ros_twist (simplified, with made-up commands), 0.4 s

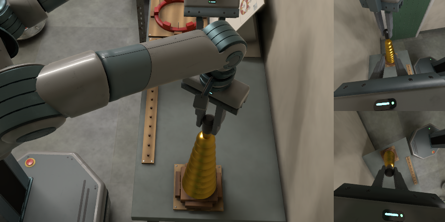R 660 -110 373, 0 0 -100, -86 52 0, 30. L 661 43 401, -1 -70 -71, -100 1 0, 33. Base. Camera 581 -588 1134, -2 56 -83, 100 3 0

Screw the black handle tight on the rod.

right_twist: {linear: {x: -0.001, y: 0.000, z: 0.000}, angular: {x: 0.00, y: -0.01, z: -0.01}}
right_gripper: {position: 0.042}
left_twist: {linear: {x: 0.000, y: 0.000, z: 0.000}, angular: {x: 0.00, y: 0.00, z: 0.00}}
left_gripper: {position: 0.033}
cmd_vel: {linear: {x: 0.000, y: 0.000}, angular: {z: 0.000}}
